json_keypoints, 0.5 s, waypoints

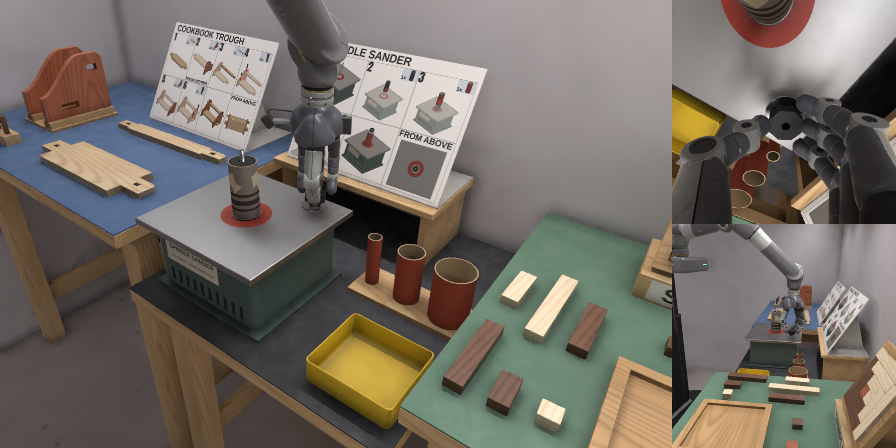R 719 -11 939, -1 0 -100, 76 65 -1, 35, tips 0 -28 176, 30 22 177, 0 30 179, -30 23 177. Camera 129 -654 1399, 60 60 -53, 71 -70 3
{"arm": {"points": [720.9, -11.3, 1059.2, 698.5, -29.1, 939.5, 740.0, 6.8, 938.9], "thumb": [0.0, -28.0, 175.9], "index": [30.3, 22.3, 177.3], "middle": [0.0, 30.2, 178.6], "ring": [-30.3, 23.0, 177.4]}}

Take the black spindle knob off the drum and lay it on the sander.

{"arm": {"points": [718.6, -11.6, 1038.0, 703.1, -23.6, 918.0, 733.6, 0.9, 918.0], "thumb": [0.0, -20.5, 173.9], "index": [30.3, 20.5, 177.3], "middle": [0.0, 22.0, 176.7], "ring": [-30.3, 22.2, 177.4]}}
